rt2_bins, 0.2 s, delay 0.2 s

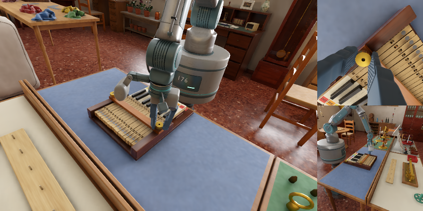R 532 -14 802, 0 0 -100, 22 -98 0, 25. Base. Camera 920 119 1196, -76 -25 -60, -39 92 10

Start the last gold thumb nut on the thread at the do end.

0 128 128 128 128 128 129 144 128 128 128
